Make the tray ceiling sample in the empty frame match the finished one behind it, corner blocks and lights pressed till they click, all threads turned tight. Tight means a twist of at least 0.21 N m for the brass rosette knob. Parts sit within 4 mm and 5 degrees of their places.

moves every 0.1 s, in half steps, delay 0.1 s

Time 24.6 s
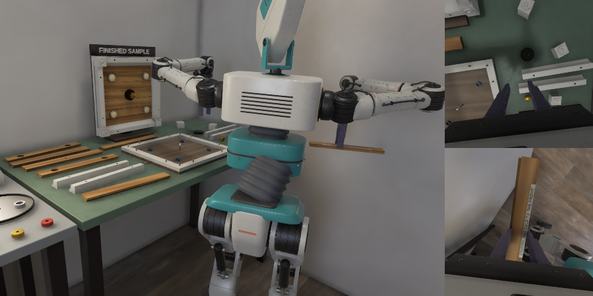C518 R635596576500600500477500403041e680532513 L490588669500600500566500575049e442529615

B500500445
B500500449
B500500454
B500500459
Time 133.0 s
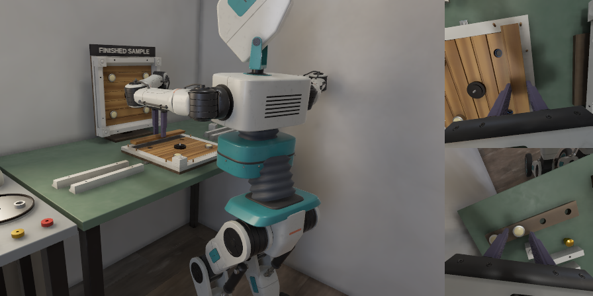C518 R548608666500600500407500463056e617535637 L432606617500600500422499562041e426547542

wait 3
R500516500 L502500498498500500500
R500532498 L505502497496500501500
R500532498 L505516497
R502524500 L502526498
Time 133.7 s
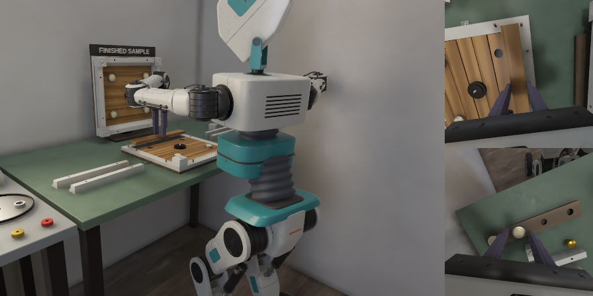C518 R548612666500600500407500463056e617537637 L433607617499600499422500562041e426547543

R500516500502500500500 L504520503
R500510500 L505508507
L503504505502500498500
L498506502
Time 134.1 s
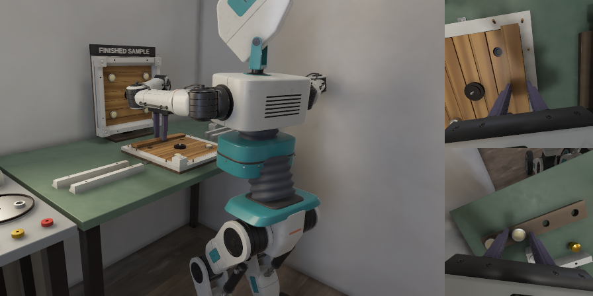C518 R548615666500600500407500463056e617537637 L433610617499600499422500562041e426549543

L496506501502500498500
L496506501
L498508502
L498508500
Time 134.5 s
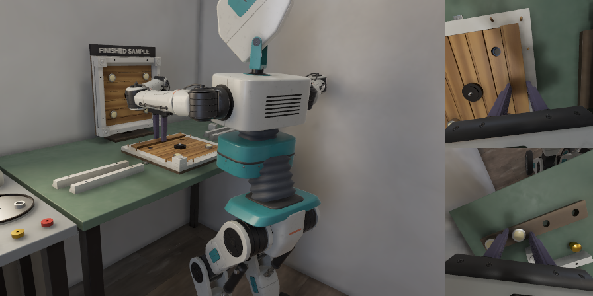C518 R548615666500600500407500463056e617537637 L433612617500600500422500562041e426549543

L498506500
hold
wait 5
R500500500500500500473 L500500500500500500510
L500500500500500500507
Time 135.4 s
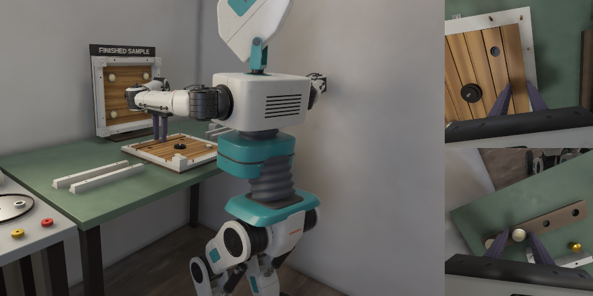C518 R548615666500600500407500463056e617537637 L433613617500600500422500562041e426550543

hold
L500500500
hold
hold
R500494500 L500494500
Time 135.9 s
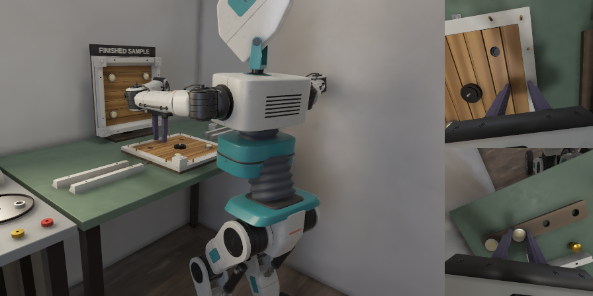C518 R548615666500600500407500463036e617537637 L432613617500600500422500562048e426550543

R500482500500500500490 L500480500
R496460497e500482498 L497462492500500500505
R491440495500496500500 L494446473
R470436487500490500500 L486446445
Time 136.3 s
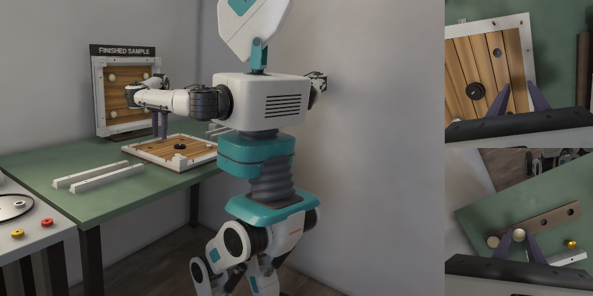C518 R547607665499600501407500462036e617534637 L432605615500600500422500562048e424546540

R439448477500480498500 L480462418
R414462467500472498500 L474478401
R405476462500468500500 L473488393
R403488461498468502500e416480518 L476492391498498498500
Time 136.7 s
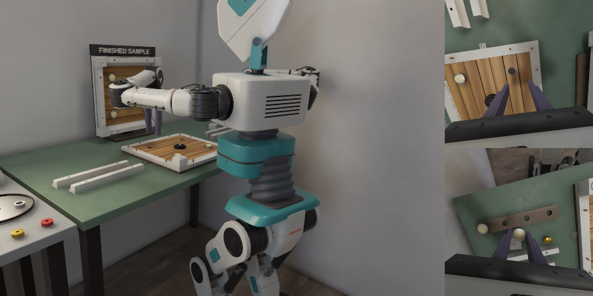C518 R531598659500600501416501445035e604530641 L427599595500600501422499562053e414545521

R404494464500468502500e413482514 L474496391
R402496463500468502500e412488509 L472500391498498500500
R403498461500470500500 L474502391
R403498461500470502500 L473502393
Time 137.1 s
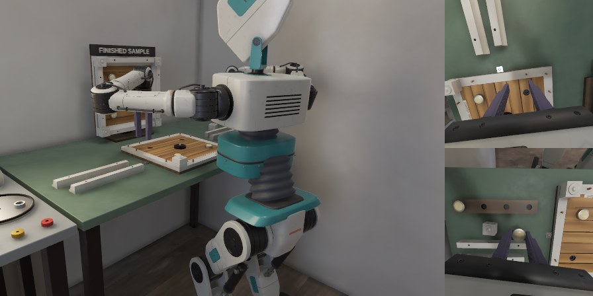C518 R507597649501600500434500425035e584527643 L420598568499600501421499561053e409546498

R403500461500468502500 L474502391
R404502464502468502500 L474500391
R402500463502468502500 L474502391498498500500
R403502461500468502500 L473504393
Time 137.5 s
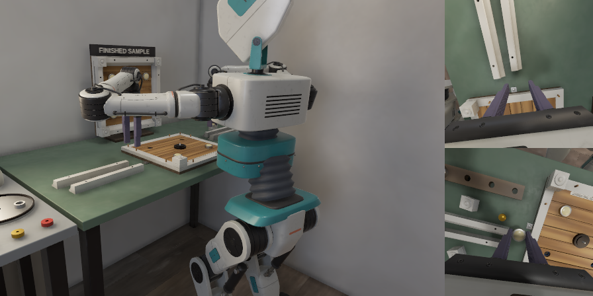C518 R488597642500600500452500412035e563527640 L415599547500600501421499561053e413545473

R403506461500468502500 L473506393
R404512464502468502500 L473512393
R406518464502470500500 L473516395
R416526467502474500500 L477526406
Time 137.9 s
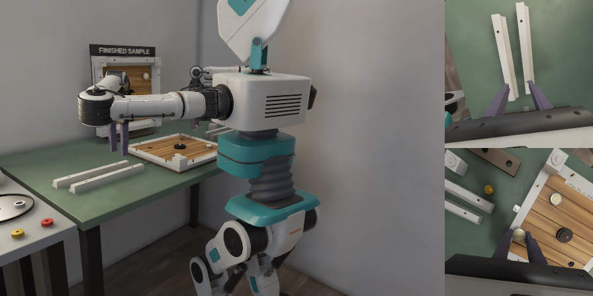C518 R467600634501600499474500403035e541531631 L409601524500600501420499561053e423542450

R433536476502478502500 L481536424500498500500e547492438
R457536488502486502500 L487534450e532498464
R481528495500494502500 L493526477
R496516499 L499516494498500500500
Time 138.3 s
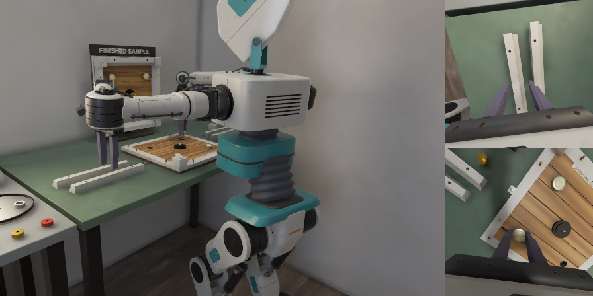C518 R457607630500600500485500401035e531536624 L406608512500600501420499560053e431541441

R500506502
hold
hold
hold
hold
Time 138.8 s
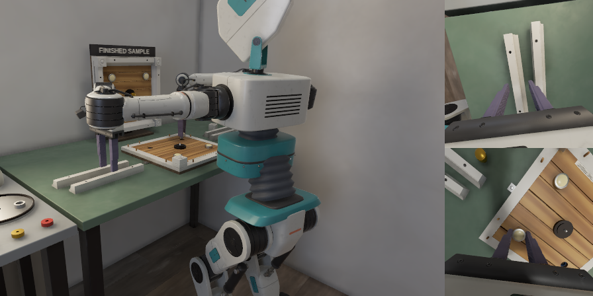C518 R457607630500600500485500401035e532536625 L406609512500600500420500560053e431541441

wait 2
R500508500 L500524500
R500516502 L500546500
R500520502 L500546500
R500520500502500500500 L500534500
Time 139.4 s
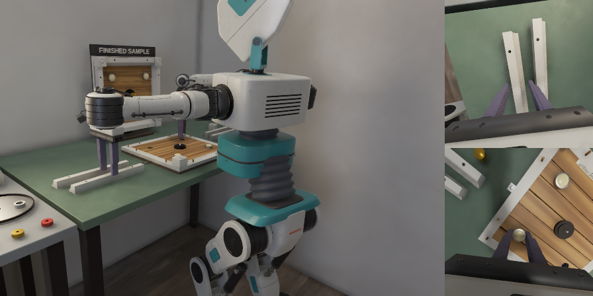C518 R457610630500600500485500401035e531537625 L406615512500600500420500560053e430541442

R500526500 L500522500
R500534500 L500512500
R500530500
R500526500
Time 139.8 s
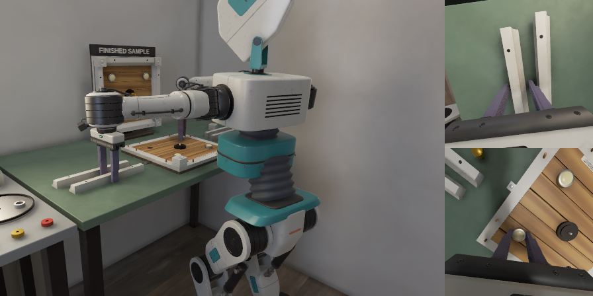C518 R457613630500600501485501401036e531539625 L406619512500600500420500560053e430541442

hold
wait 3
L497502504
hold
hold
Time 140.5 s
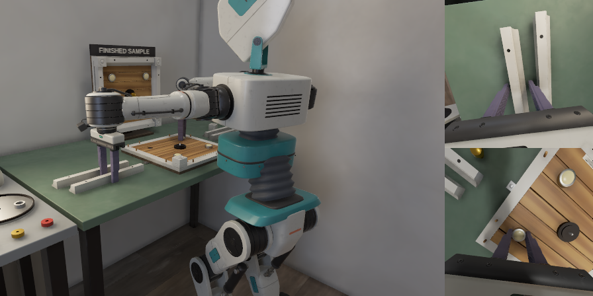C518 R457613630500600501485501401035e531539625 L406619512500600500420500560053e430541442

hold
R500514500
R500506500
R500500500 L498500502
R500496500
hold
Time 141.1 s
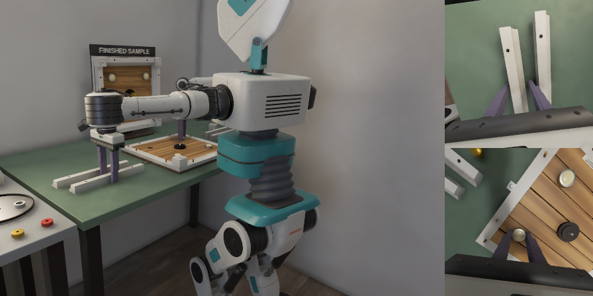C518 R457613630500600501485501401036e532539625 L406619513500600500420500560053e430541442

hold
R500494500
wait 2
R500498500
R500502500500500500513 L500500498500500500476
hold
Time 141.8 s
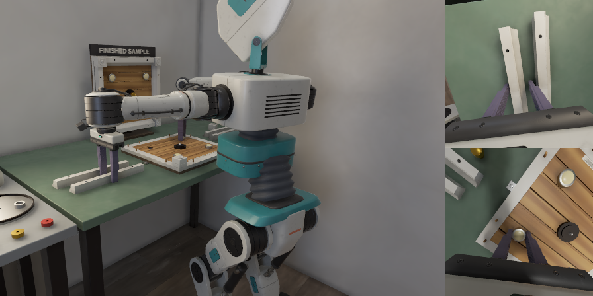C518 R457612630500600500485500401036e532539625 L406619513500600500420500560053e430541442

R500504500
hold
hold
hold
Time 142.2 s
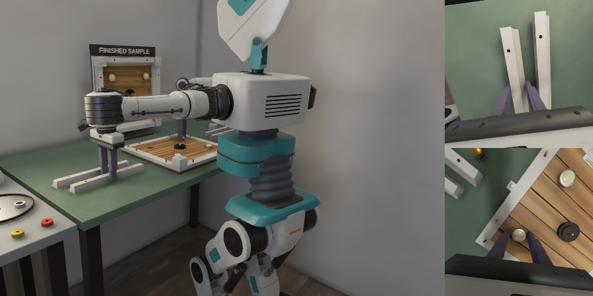C518 R457613630500600500485500401049e531539625 L406619513500600500420500560037e430541442

R500498500 L500498500
R500488500 L500488500
R502474500500500500511 L500472500500500500490
R513456506500496500500 L504446503
R526446516500490500500 L513428508
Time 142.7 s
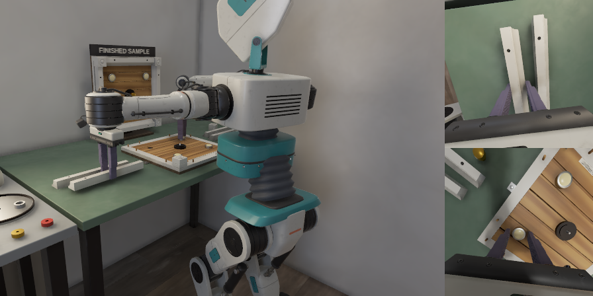C518 R459606631500600501488501401060e533536626 L406611513500600500420500560037e431541441

R550452532500482500500 L537428526
R571466543498474500500 L562442545
R582478550498470500500e580480546 L578460558500502500500
R586488551500468500500 L584474561
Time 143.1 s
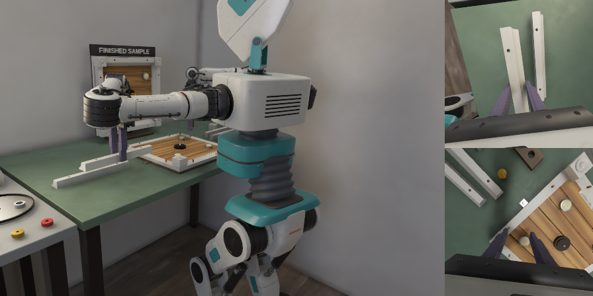C518 R472599639499600500504500400060e547530635 L418600521499600500420499560037e426542447

R586492551500468498500 L586484561
R583496553498468498500 L588492563
R583498553498470498500 L590496564
R586500551500470498500 L590498564500502498500e454504606
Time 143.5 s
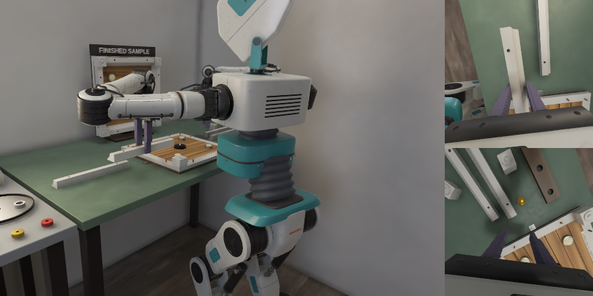C518 R490598651500600500528500404060e565530641 L437597535499600500420499561037e416544464

R586500551500468500500 L590500564e462500618
R584502551500468500500 L588500563e472498625
R583504553500470498500 L588500563
R584506551500470498500 L588500563
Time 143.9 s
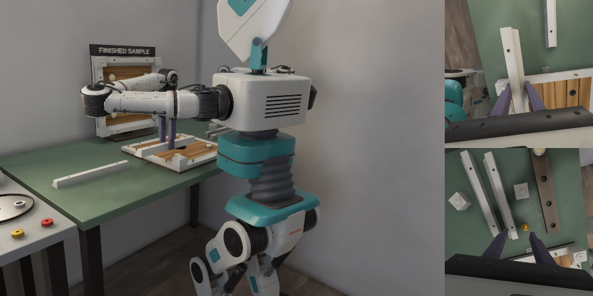C518 R509598662499600501550501414060e582532644 L457597549499600500421500561037e409544492

R584512551498468498500 L590500564
R582518550498470498500 L590500564
R571524543500474500500e551510495 L588504563500502498500
R554528532500480500500e541508494 L586508561
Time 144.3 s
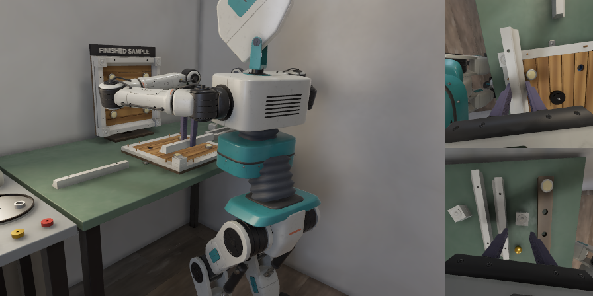C518 R526602672499600500568500427060e596534643 L476598562499600499421500561037e414543522

R530524517500488498500 L577510554502502498500
R511520506 L560514543
L534516527
R500502500 L513514510
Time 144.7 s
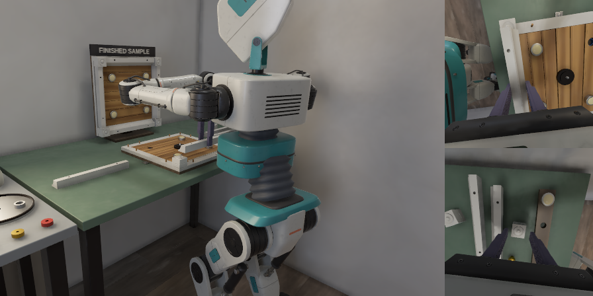C518 R530606675500600500572500431060e598536643 L489601572500600500422500562037e423544539

L502508502
hold
hold
hold
hold
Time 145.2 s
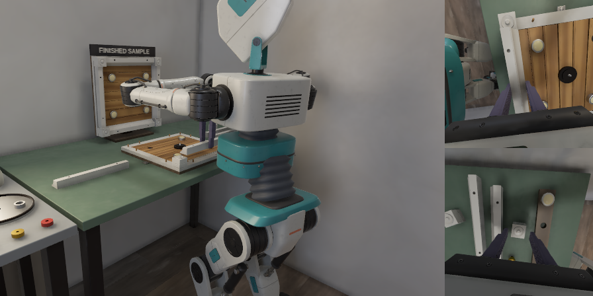C518 R530606675500600500572500431060e598536643 L489602572500600500422500562037e423545538

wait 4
L502500498
hold
hold
hold
R500526502 L500500498
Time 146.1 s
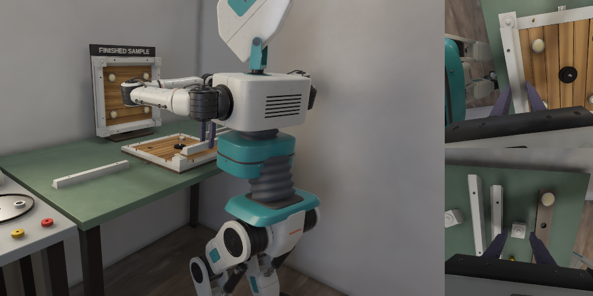C518 R530606675500600500572500431060e598536643 L490602572500600500422500562037e423545539

R500548502 L503502496
R500550500500500502500 L502508498
R498538500 L500516500
R500524500 L500524500
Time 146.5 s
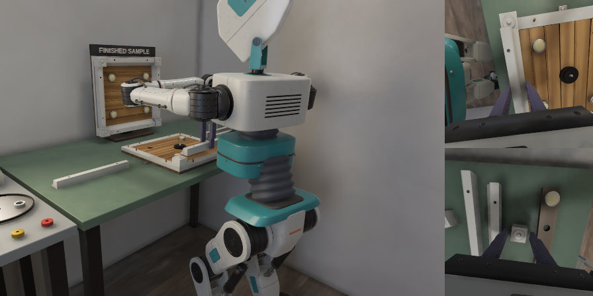C518 R530615675500600499572500431060e598540643 L490603571500600500422500562037e423546538

R500512500 L500530500e500512498
R500504500 L500530500e500512498
L500526500500502500500e498508498
L500520500e498512498
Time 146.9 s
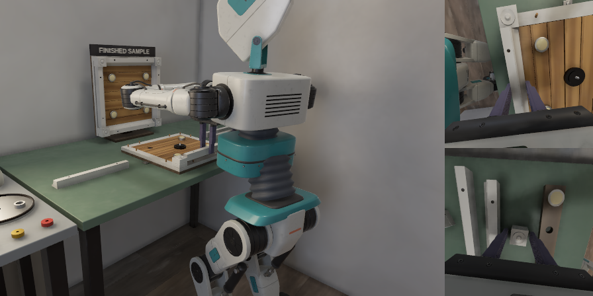C518 R530618675500600500572500431060e598541643 L490610571500600500422500562037e423549538

L500512500e498506498
L500506500
L500502500
hold
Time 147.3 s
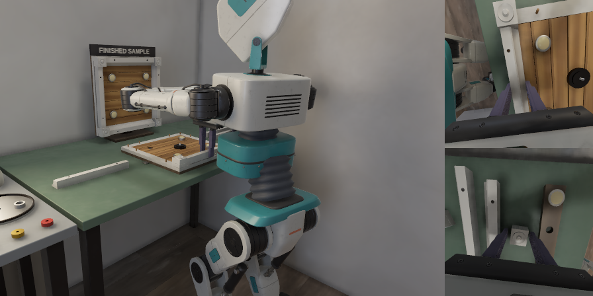C518 R530617675499600500572500431060e598540643 L490612571500600500422500563037e423550538

hold
hold
hold
hold
R500500500500500500473 L500500500500500500510
L500500500500500500508
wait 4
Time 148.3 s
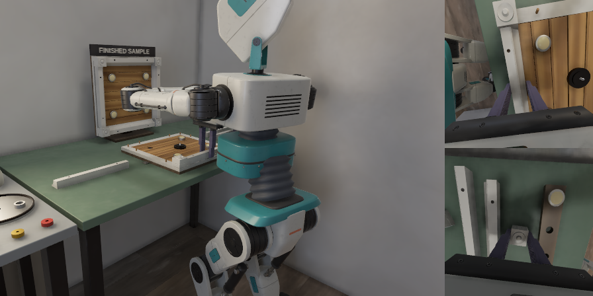C518 R530617675499600500572500431041e598540643 L490612571500600500422500563045e423550538

R500494500 L500494500
R500482500 L500480500
R500462500 L500462500500500500508
R502442500 L500440500
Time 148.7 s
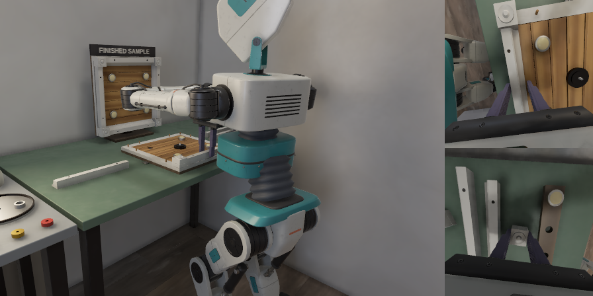C518 R530615675499600500572500431041e598539643 L490609571500600500422500563045e423547538

R502430500 L500442500
R500428500 L500462500
R500444500 L500484500
R498466500500500498500
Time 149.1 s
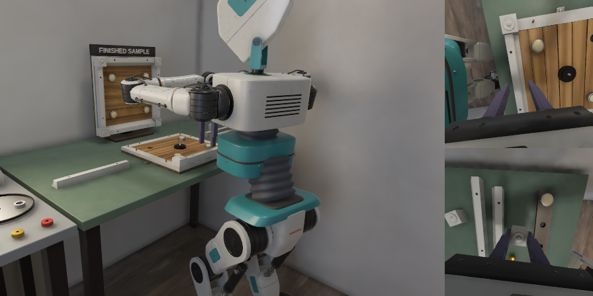C518 R530599675499600500572500431041e598534643 L490599571500600500422500563053e423542539

R498486500
R500494500 L500500500
hold
R500500500
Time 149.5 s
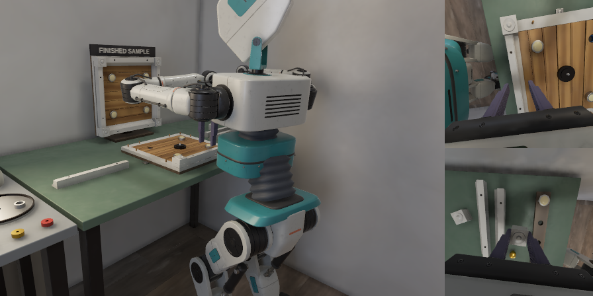C518 R530597675500600500572500431041e598533643 L490599571500600500422500563053e423542539

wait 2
B500500501
B500500506
B500500516
B500500528
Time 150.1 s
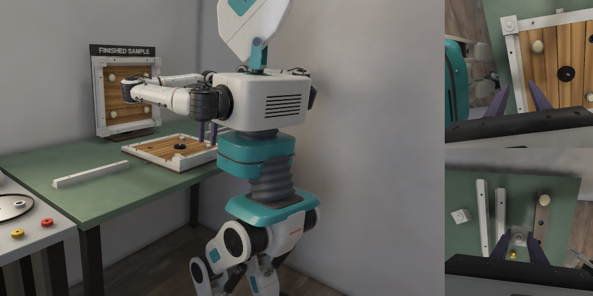C518 R528597675500600500573500432041e595533644 L489599571500600500421500562053e423542536

R498500500 B500500539
L498500498 B500500549
R498500500 B500500558
B500500565
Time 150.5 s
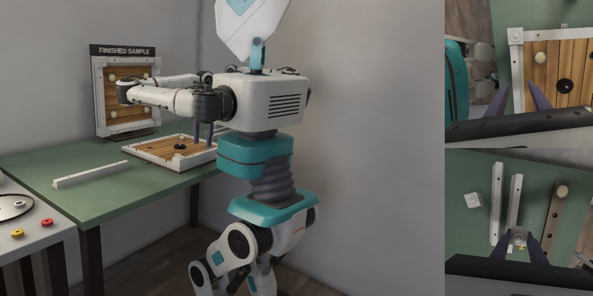C518 R508597672500600500581500441041e577533650 L483599563500600500414500551053e422542518

R498500498 B500500570
L500500500500498500500 B500500574
R498498500 B500500577
B500500577
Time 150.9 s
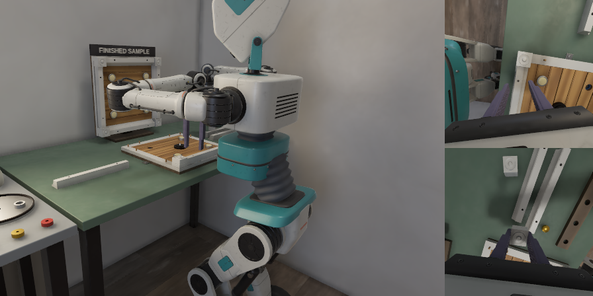C518 R476597660500600500592500461041e546533654 L476599549500600500405500530053e425542491

B500500576
B500500572
B500500567
R502500500500500502500 B500500560
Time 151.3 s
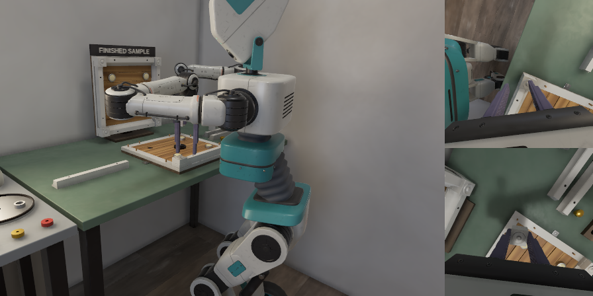C518 R446597641500600500598500482041e517533652 L471599533500600500400500508053e435542466

B500500552
B500500543
B500500533
R502500502 B500500521
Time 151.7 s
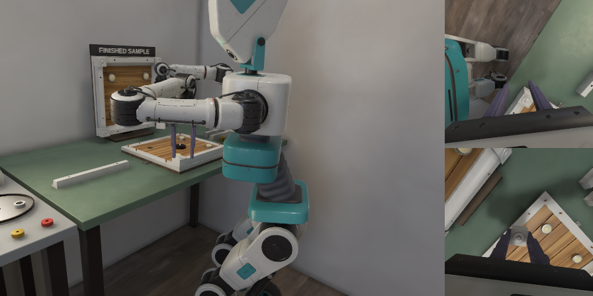C518 R429597625500600500600500497041e500533648 L470599522500600500400500493053e443542452

B500500509
L502500502500502500500
hold
hold
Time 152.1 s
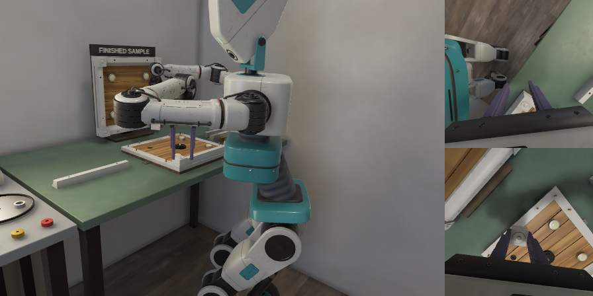C518 R427597623500600500600500500041e498533647 L470599521500600500400500491053e444542451

hold
R497492495500496500500 L490494501500502500500
R492486489500492500500 L478486499500506500500
R483484477500482500500 L454486497500512500500
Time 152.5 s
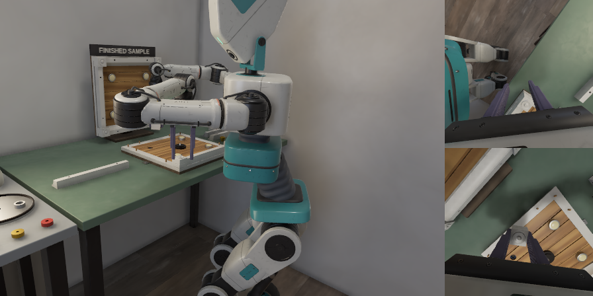C518 R426596622499600500600501502041e497533646 L469598521500600500400500493053e444542450

R474488468500474500500 L432488498500518500500
R469492461500470500500 L413492497500524500500
R466494457500466500500 L403494498500526500500
R464496454502464500500 L401496498500526502500
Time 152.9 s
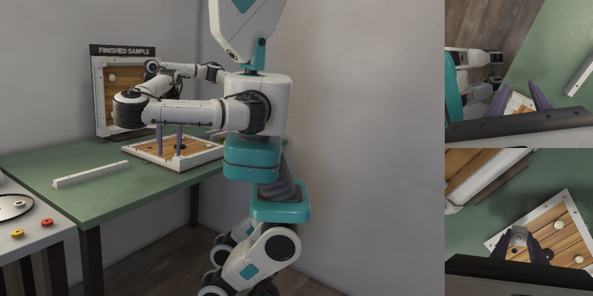C518 R421593615500600499598500522041e490532640 L453596520501600500400501508053e445542446

R465498452502464502500 L401498498500528502500
R465500452500464502500 L399500497500528502500
R464502454500464500500 L399500497500528502500
R464504454500464500500 L399502497502526502500
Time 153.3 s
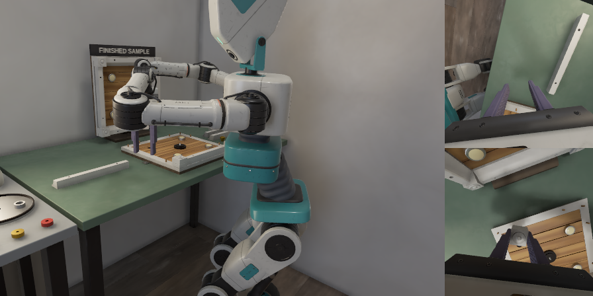C518 R413593604500600500588500548041e481532632 L431595520501600500404501528053e445542448

R464508454500464502500 L401504500502526502500
R466516455500464502500 L401508500500528502500
R466528457500466500500 L401512500500528502500
R473544464500474500500 L401522500499526504500
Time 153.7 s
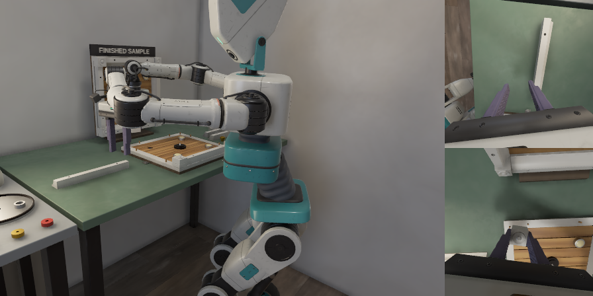C518 R405596594500600500571500570041e474534622 L409597519502600500412501547053e444542455

R479552475500480502500 L407532499499524504500
R490542488 L429542500499520504500
R497524495 L451548501501514504500
R500510498500500500500 L475538502
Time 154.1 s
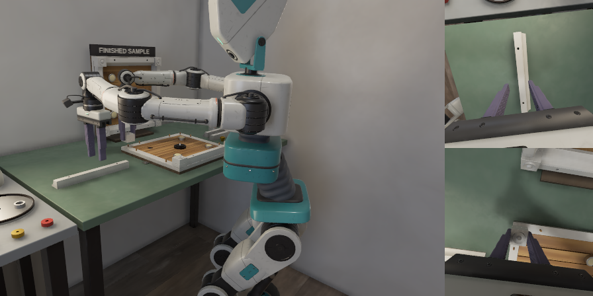C518 R401605590500600499562501578041e471538618 L392604519501600500421501561053e443544465

L490522503500502502500
L497510504
hold
hold
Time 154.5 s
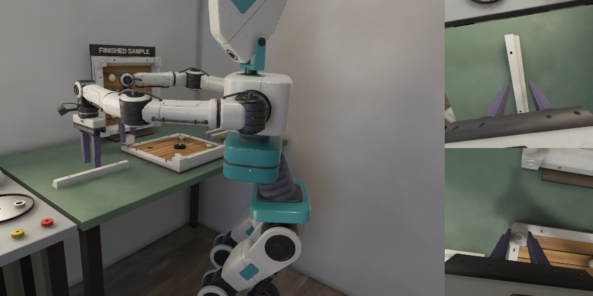C518 R402606590500600500562501578041e471538618 L389609519500600500422500562053e443545467

hold
hold
R500500502
R499502504500500498500
R500506502
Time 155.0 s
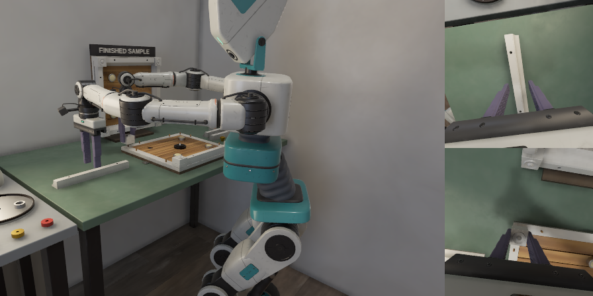C518 R401606590500600500562500578041e471538618 L389608519500600500422500562053e443545467

R502510500
R502514500
R500520500
R500530500
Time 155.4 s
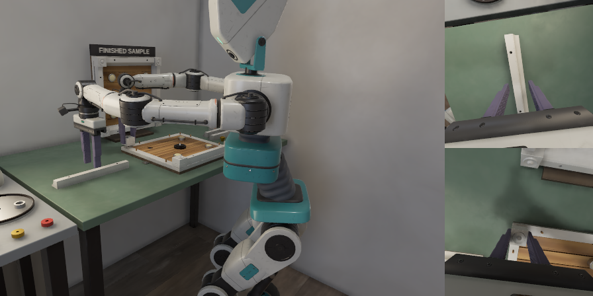C518 R402609590500600500562500578041e471540618 L389608519500600500422500562053e443545467

R500534500
R500528500
R500528498
R500530498
